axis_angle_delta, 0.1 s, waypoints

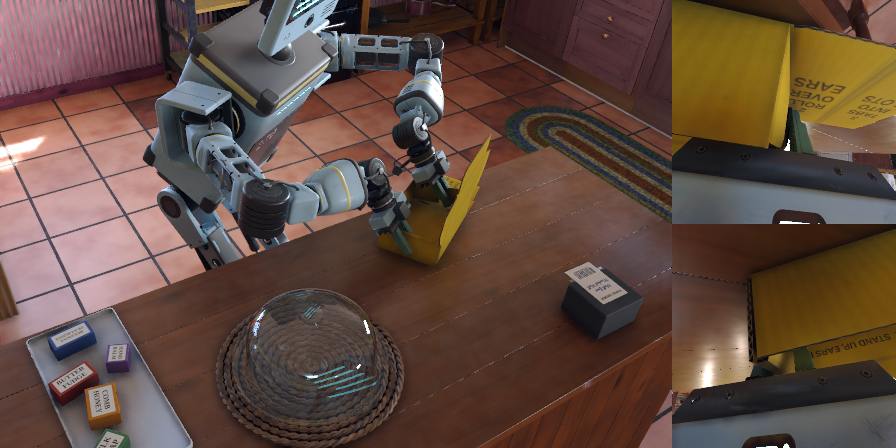R 564 -138 31, 59 4 -81, 0 100 6, 21. L 581 94 24, 63 -3 -78, 5 100 1, 15. Base. Camera 937 -1362 1104, -33 71 -63, 89 46 5

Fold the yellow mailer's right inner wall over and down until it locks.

right position: 0.2 0.0 -1.2; rotation: -0.78 0.50 -0.37 2.7; gripper: 0.0
left position: 0.1 -0.3 -0.3; rotation: -0.78 -0.62 0.08 0.7; gripper: 0.7
